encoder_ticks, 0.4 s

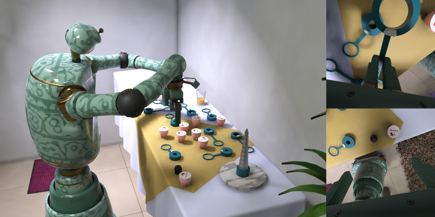R joints 123 49 -96 104 -114 120 -166, 480 -241 310, 0 -1 -100, 0 -100 1, 110. L joints 87 48 -80 96 117 -111 32, 524 262 133, -1 0 -100, -78 -62 1, 9. Torso joints 273. Base. Camera 247 -1470 928, 13 89 -43, 99 -16 -2
3445,2605,954,3233,746,3417,162,110,3035,2594,1138,3145,3385,782,2416,9,273,0,0,2048

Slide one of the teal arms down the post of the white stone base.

3445,2606,954,3233,746,3417,162,110,3195,2433,1099,2831,3510,695,2640,0,273,0,0,2048
